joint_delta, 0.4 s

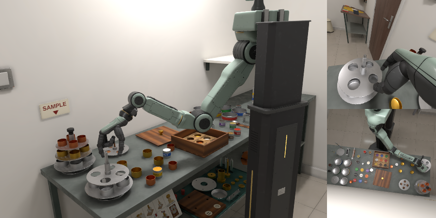R joints -80 33 88 7 -81 19, 139 705 141, -28 12 -95, 36 93 1, 32, tips 20 20 149, 19 91 150, 8 52 85, -14 48 77. Torso joints 634. Camera -950 967 657, 86 -42 -28, -44 -89 -4

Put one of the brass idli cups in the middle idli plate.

R555485491554481294512t500492500i500509500m500500503r500500501
